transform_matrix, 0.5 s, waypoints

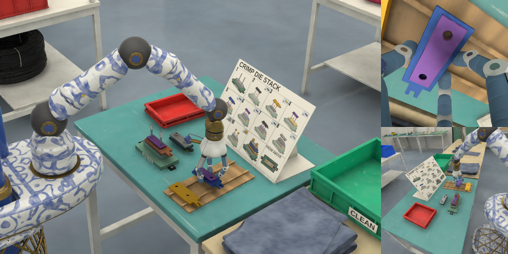R 504 -250 50, -5 -1 -100, 100 4 -5, 38, tips 0 -45 149, 16 9 147, -16 9 147. Base. Camera -522 -1468 1279, 51 66 -55, 80 -60 1
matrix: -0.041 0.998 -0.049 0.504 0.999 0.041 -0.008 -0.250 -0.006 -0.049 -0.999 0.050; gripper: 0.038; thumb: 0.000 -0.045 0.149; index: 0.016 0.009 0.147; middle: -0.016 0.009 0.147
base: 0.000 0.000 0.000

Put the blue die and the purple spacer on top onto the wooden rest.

matrix: -0.050 0.998 -0.045 0.504 0.999 0.050 0.008 -0.246 0.011 -0.045 -0.999 0.028; gripper: 0.023; thumb: 0.000 -0.024 0.145; index: 0.008 -0.003 0.141; middle: -0.008 -0.004 0.140
